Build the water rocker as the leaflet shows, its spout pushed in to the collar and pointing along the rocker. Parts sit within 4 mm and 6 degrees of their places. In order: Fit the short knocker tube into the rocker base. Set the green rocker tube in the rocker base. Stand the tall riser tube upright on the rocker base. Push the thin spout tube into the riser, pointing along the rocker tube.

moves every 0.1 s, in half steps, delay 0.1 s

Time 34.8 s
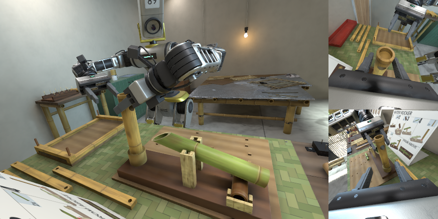C521 R448533376562541433427500432062e381513477 L467536355423550540547501588054e542513397

hold
hold
hold
hold
L509494496
L520490492
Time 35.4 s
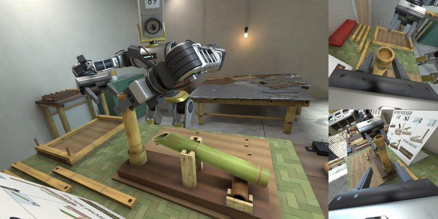C521 R448533376562541433427500432062e381513477 L467536355423550540547501588054e542513397

L543488491497500495500
R502500500500502500500 L566492496494500489478
R505502497500504500500 L584506510492500482500
R510504494500506500500 L591524526489500477500
R517510485500514500500 L594540531487500475500
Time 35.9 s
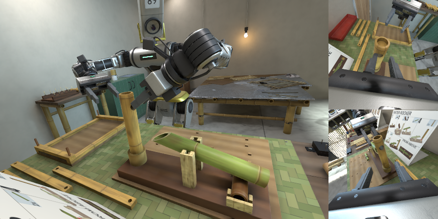C521 R449533376561541432425500433062e381512476 L483535355428559537547501588032e556511400

R527516479500522500500 L592546528487500475500
R533516479500524500500e524470473 L580546517491500477500
R533514479500522500500 L568540509492500480500
R527514477500524498500 L563538503492500482500
R532516474500528498500 L572542497490500479500e533490519
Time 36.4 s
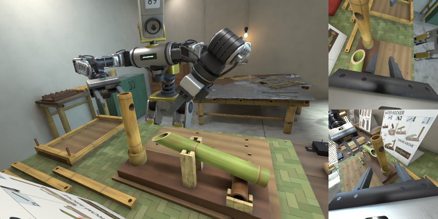C521 R456537371547541422415500448062e388510470 L504546360442576530546500589032e571511407

R539520470498532500500 L585552488489500477500
R540520468498534500500e563554466 L591556475487502475500
R535520471500532500500e564532467 L592558465486500472500
R529514478500524500500e553516475 L587558457486500472500
R519508486498516500500e536510483 L582560452486500472500
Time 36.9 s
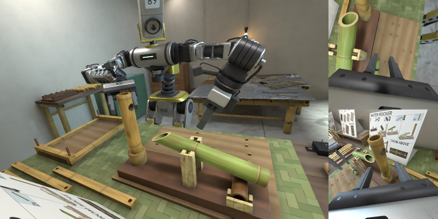C521 R466542363525541412404500473062e403521462 L527560354461590520546500589032e575510410

R510504494498508500500e518508494 L572560450487500475500
L565560455487500475500
L546550465490500479500
L527534477493500486500
L513518488
